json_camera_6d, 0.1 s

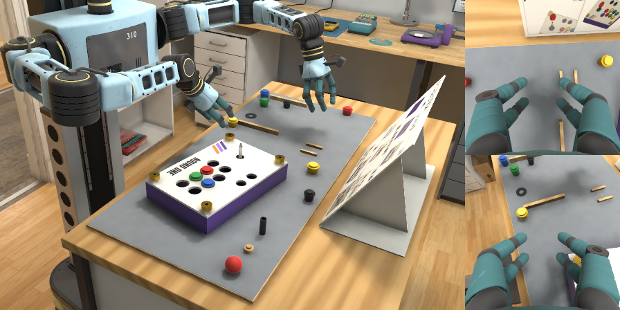R -39 -112 1291, 43 45 79, 68 42 -61, 45, tips 18 -31 131, 19 31 131, -19 31 131, -19 -31 131. L 262 -150 1342, 23 93 29, -56 37 -74, 45, tips 19 31 131, 19 -30 131, -19 -31 131, -19 31 131. Base. Camera 679, 3 -86 -52
{"right": {"position": [-0.039, -0.112, 1.291], "rotation": [0.601, -0.789, 0.124, 0.676, 0.419, -0.607], "gripper": 0.045, "thumb": [0.018, -0.031, 0.131], "index": [0.019, 0.031, 0.131], "middle": [-0.019, 0.031, 0.131], "ring": [-0.019, -0.031, 0.131]}, "left": {"position": [0.262, -0.150, 1.342], "rotation": [0.795, -0.012, -0.606, -0.559, 0.373, -0.741], "gripper": 0.045, "thumb": [0.019, 0.031, 0.131], "index": [0.019, -0.030, 0.131], "middle": [-0.019, -0.031, 0.131], "ring": [-0.019, 0.031, 0.131]}, "base": [0.000, 0.000, 0.000]}

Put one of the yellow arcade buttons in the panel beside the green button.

{"right": {"position": [-0.016, -0.136, 1.349], "rotation": [0.545, -0.829, 0.126, 0.720, 0.386, -0.577], "gripper": 0.045, "thumb": [0.018, -0.031, 0.131], "index": [0.019, 0.031, 0.131], "middle": [-0.019, 0.030, 0.131], "ring": [-0.019, -0.030, 0.131]}, "left": {"position": [0.315, -0.171, 1.401], "rotation": [0.855, -0.053, -0.516, -0.447, 0.431, -0.784], "gripper": 0.046, "thumb": [0.019, 0.031, 0.131], "index": [0.019, -0.030, 0.131], "middle": [-0.019, -0.030, 0.131], "ring": [-0.019, 0.030, 0.131]}, "base": [0.000, 0.000, 0.000]}
